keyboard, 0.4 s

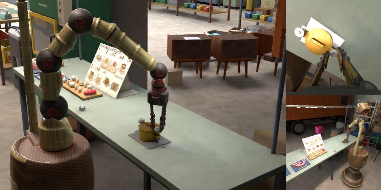R 71 828 1804, 0 100 0, 94 0 -33, 30. Base. Camera 1786, 0 35 94, 100 0 0

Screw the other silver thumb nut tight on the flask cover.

> e6 x10
